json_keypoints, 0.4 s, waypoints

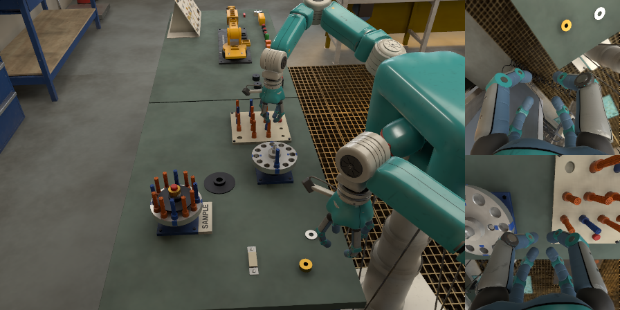R 384 -356 134, 0 0 -100, -81 -59 0, 20, tips 0 -17 123, 17 0 123, 0 17 123, -17 0 123. L 420 295 259, 1 0 -100, 0 -100 0, 45, tips 0 29 123, 29 0 123, 0 -29 123, -29 0 123. Base. Camera 722 765 890, -14 -77 -62, -98 19 -2
{"right": {"points": [384.8, -356.6, 254.2, 400.8, -344.6, 134.1, 368.1, -368.3, 134.2], "thumb": [0.0, -17.1, 123.1], "index": [17.3, 0.0, 123.3], "middle": [0.0, 16.7, 122.8], "ring": [-17.2, 0.0, 122.9]}, "left": {"points": [419.3, 296.0, 379.0, 420.5, 263.1, 259.1, 420.5, 327.8, 258.9], "thumb": [0.0, 28.9, 123.2], "index": [29.2, 0.0, 123.0], "middle": [0.0, -29.2, 123.0], "ring": [-29.2, 0.0, 123.0]}, "base": [0.0, 0.0, 0.000]}

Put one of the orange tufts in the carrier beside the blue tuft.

{"right": {"points": [373.5, -411.4, 202.4, 390.5, -399.0, 82.5, 358.4, -423.5, 82.2], "thumb": [0.0, -17.2, 123.0], "index": [17.4, 0.0, 123.3], "middle": [0.0, 15.9, 122.8], "ring": [-17.3, 0.0, 122.8]}, "left": {"points": [419.2, 295.8, 379.0, 420.4, 262.9, 259.1, 420.4, 327.9, 258.9], "thumb": [0.0, 29.7, 123.7], "index": [29.4, 0.0, 123.6], "middle": [0.0, -29.4, 123.6], "ring": [-29.4, 0.0, 123.6]}}
